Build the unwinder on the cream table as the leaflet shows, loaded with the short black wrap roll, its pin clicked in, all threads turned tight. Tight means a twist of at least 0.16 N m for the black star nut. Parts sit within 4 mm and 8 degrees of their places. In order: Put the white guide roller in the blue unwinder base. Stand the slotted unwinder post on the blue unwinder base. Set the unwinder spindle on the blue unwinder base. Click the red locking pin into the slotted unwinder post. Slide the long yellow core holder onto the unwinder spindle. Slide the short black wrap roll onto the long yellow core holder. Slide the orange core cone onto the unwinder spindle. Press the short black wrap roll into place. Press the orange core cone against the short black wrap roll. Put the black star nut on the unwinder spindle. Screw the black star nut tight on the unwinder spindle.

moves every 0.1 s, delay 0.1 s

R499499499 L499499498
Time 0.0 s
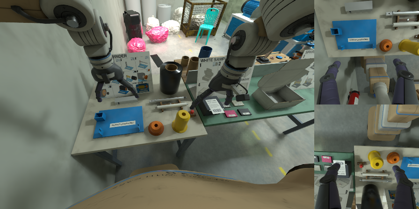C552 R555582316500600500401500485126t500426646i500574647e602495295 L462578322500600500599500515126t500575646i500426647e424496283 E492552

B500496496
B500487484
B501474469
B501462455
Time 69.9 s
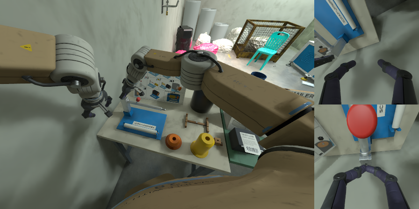C548 R451607367450584521458499409000t500494642i500504641e531538321 L437590327469589532438507422053t500535646i500466646e426503270 E479547

Rt500496505i500506506
Ri500505506
Rt500497503i500503504
R502504498t500501502i500498501
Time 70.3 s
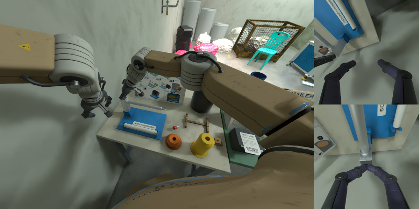C547 R451607367450584522458499409000t500494644i500508645e531539321 L437590327469589533438507422053t500535646i500466646e425503270 E479547

Ri500497501
R501499499500500500500
Rt500501501i500496500
Rt500509496i500485493
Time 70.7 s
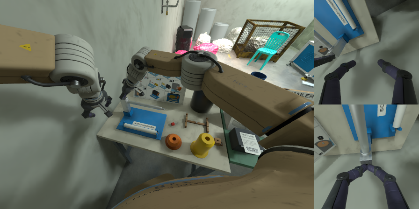C548 R451606367450584522458499409000t500494646i500508647e531539321 L437590327469589533438507422053t500535646i500466646e426503270 E479547

Rt500519489i500471483
R501500497t500526484i500463474
Rt500525484
Rt500523486i500466477
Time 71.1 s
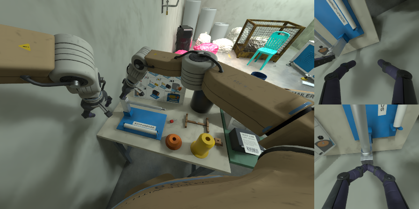C548 R451606367450584522458499409000t500496645i500506646e531538321 L437590327469589533438507422053t500535646i500466646e426503270 E479547

Rt500516490i500475484
Rt500509494i500484491
Rt500502498i500493497
Rt500499499i500499499
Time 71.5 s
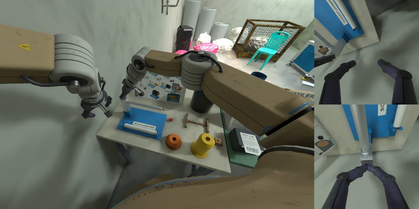C548 R451607367450584522458499409000t500495645i500506646e532539321 L437590326469589533438507422053t500535646i500466646e426503270 E479547

Rt500506497i500490495
Rt500517490i500476485
Rt500525485i500466476
hold
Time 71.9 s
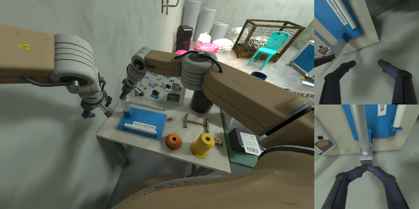C548 R451607367450584522458499409000t500496644i500506645e532539321 L437590326469589533438507422053t500535646i500466646e426503270 E479547

Rt500523486i500466477
R503491498t500518489i500471481
R505479499500499499500t500501498i500491494
R518477502501495496500t500482502i500514501
R535485506503490492500t500478502i500521502
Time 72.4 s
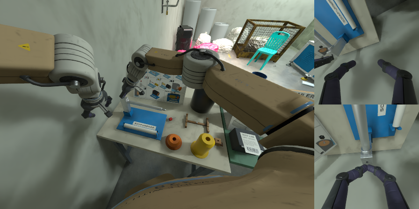C548 R452603367450584522459499409000t500495644i500506645e532536321 L437590326469589533438507422053t500535646i500466646e426502270 E479547

R549494509503487490500
R554500508503486490500i500512501
R556503506503486490500
R554504504503486490500
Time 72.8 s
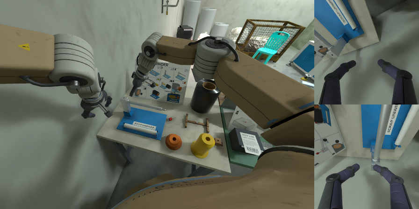C548 R469600371458589518475508403034t500474646i500525647e543531326 L437590326469589533438507422053t500535646i500466646e426503270 E479547

R553507501502487489500
R553508498502487489500
R553511495501486489500
R550515491501486489500
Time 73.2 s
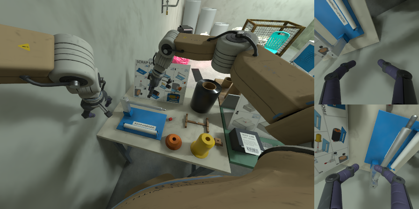C548 R492603372468594515496514401036t500473646i500526646e557528329 L437590326469589533438507422053t500535646i500466646e426502270 E479547

R547520487500487488500
R544525484499487487500
R537530481498488487500
R531536478498489487500e500509501
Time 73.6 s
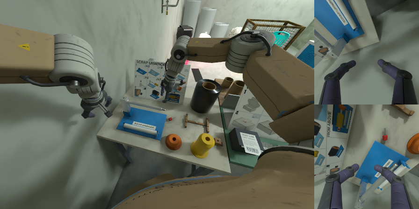C548 R512612368481598510518514402036t500473646i500526646e567529330 L437590326469589533438507422053t500535646i500466646e425503270 E479547

R522541477497491488500
R514542478496492489500
R507536483496494492500
R504529487497496494500
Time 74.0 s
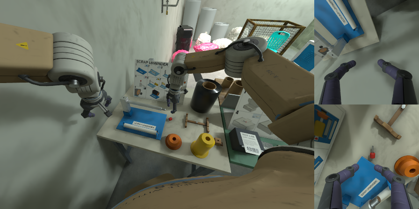C548 R523629360497600504533505406036t500473646i500526646e566534330 L437589326469589533438507422053t500535646i500466646e425502270 E479547

R502517492499498496500
R500507495
hold
hold
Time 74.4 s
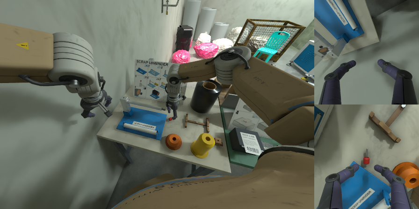C548 R524638356503600501537500407036t500473646i500526646e561540330 L437589326469589533438507422053t500535646i500466646e425502270 E479547

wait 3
R499498499
R498498499
hold
hold
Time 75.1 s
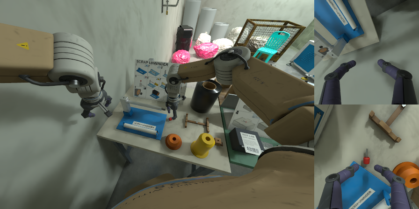C548 R524638356503600502537500407036t500473646i500526646e561540330 L437589326469589533438507422053t500535646i500466646e425502270 E479547

R500500498
R500512499500500499500
R500524499
R500528499
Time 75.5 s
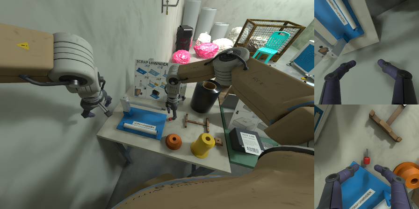C548 R524640356503600501537500407036t500473646i500526646e560541330 L437589326469589533438507422053t500535646i500466646e425502270 E479547

R500523499
R500512499
R500504498
R500499498
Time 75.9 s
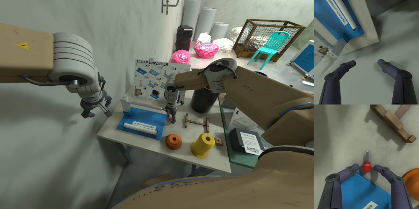C548 R524650356504600501537500407036t500473646i500526646e557548329 L437589326469589533438507422053t500535646i500466646e425502270 E479547

hold
Rt500505500i500496500
hold
Rt500505500i500495500
